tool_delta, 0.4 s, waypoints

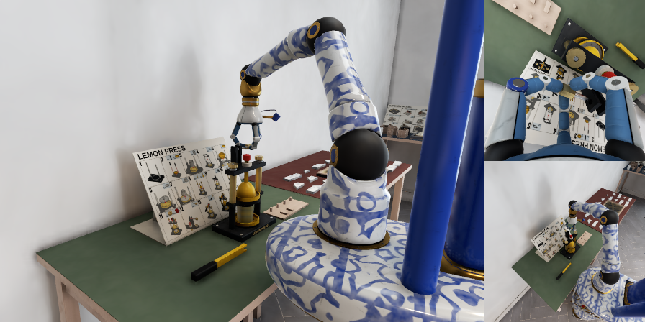R 31 237 1110, 0 100 -6, -62 -5 -79, 15, tips 0 -12 131, 16 9 131, -15 8 132. Base. Camera 493, 1 24 97, 100 -2 0

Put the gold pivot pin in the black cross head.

R497514501499495498485t500502499i492498495m508498495 B500500500
